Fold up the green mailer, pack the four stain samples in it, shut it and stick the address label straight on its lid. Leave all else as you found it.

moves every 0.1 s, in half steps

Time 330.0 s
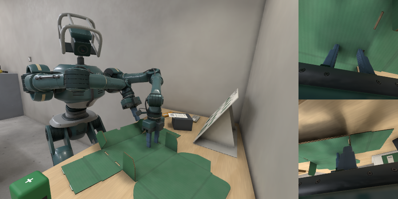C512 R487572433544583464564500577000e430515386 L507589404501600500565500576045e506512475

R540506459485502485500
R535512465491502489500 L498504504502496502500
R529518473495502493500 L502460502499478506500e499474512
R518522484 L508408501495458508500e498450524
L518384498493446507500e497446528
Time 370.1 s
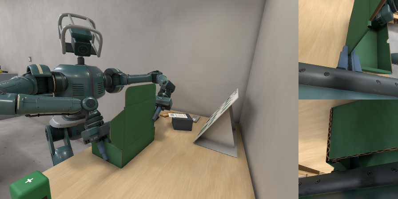C512 R464587369543586473550502587009e377529344 L504560409462565434413500550006e512516518

L498502498
L500502504500496500524
L503502508
L503500510500498500521
L507502515
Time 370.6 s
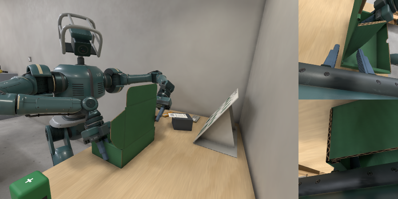C512 R464587369543586473550502587009e377529344 L504560410463565433412500548047e511516520

L510502525500500500518
L516500548
L514496570500500500509
L494494588504500498500
L465496595511500495510
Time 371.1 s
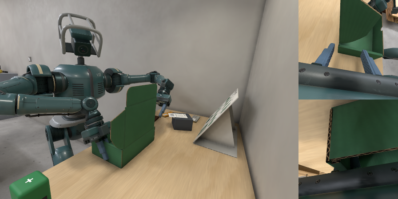C512 R464587369543586473550502587009e377529344 L504559427464566434412500548070e508518533

L428504580521500490500
R502508498494500497510 L401514553530502485508e483474527
R502506498494498497500 L394518516536502479500e507452470
R500500500494498497514 L405518481540500480506e528440414
R491478505496498498500 L423518445540500480500e533424356
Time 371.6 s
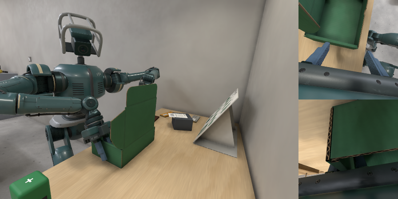C512 R463586370543586472549504587027e377529344 L481562433476587457412499548088e506510534

R481454510498498498500 L435516418540500480504
R473424512502502498500 L449516403538500479500
R467412509508506501496 L463522398534500481500
R474424498524516502500 L495532401528500484500
R486450481540526504496 L524544412519500490500
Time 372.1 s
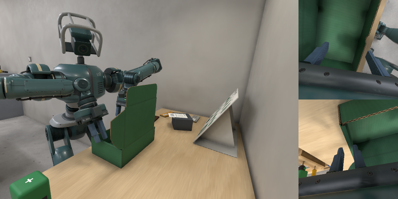C512 R457568371541589479555494583019e371521343 L473569408492599485412500548092e505496487

R495472467550534507500 L530564440511500495500e487530426
R500480462554536507496 L519582474e498536460
R502484460556538507500 L507584493e502536476
R502484460556538507497 L502574498
R502486460556538507500 L502554500
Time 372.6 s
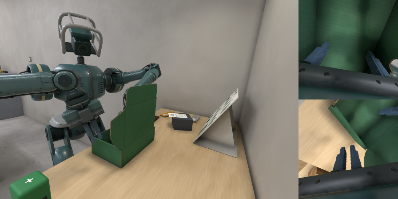C512 R456563361534593512579464549012e364522342 L476588402493599489412499548092e503505474

R504484460556538507497 L500534500
R507488465553536509500 L500518500
R515492467551536511500
R525496470547534514500
R531496473545534518500
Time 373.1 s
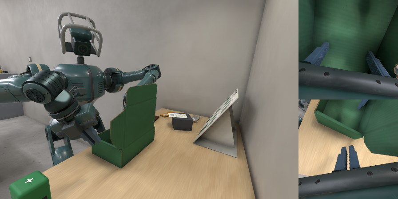C512 R460561352535583543592460502007e366526342 L476589402494599488412500548092e504506474

R538498477542532522500
R544500478540530524503
R546502480540528524503
R546502480538528524490
R548504478538528524500
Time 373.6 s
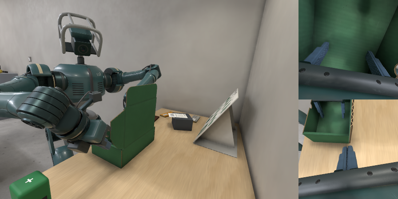C512 R471560347533571563593486467000e384528345 L476589402494599488412500548092e504506474

R548502478536528523500
R531504487525520516500
R513502493
hold
hold
hold
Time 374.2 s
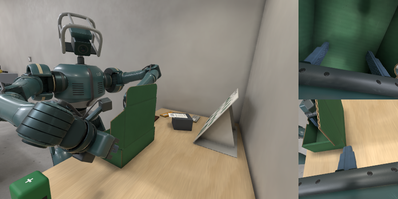C512 R476561345534564569589500455000e396529350 L476589402494599488412500548092e504506474

hold
hold
R500502496
hold
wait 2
R508502521
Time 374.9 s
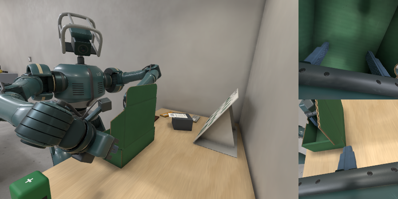C512 R476561345534564569589500455000e396529350 L476589402494599488412500548092e504506474

R512502539502500500510
R506502539
R496500526500500500523
R488500517
R487502515500500500518
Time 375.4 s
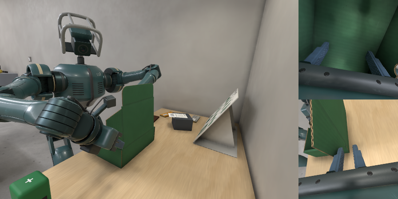C512 R476561352534564569589500455023e390530348 L476589402494599488412500548092e504506474

R488502517
R492500519502498500518e480496494
R498498526
R501498532502498500508
R504500539
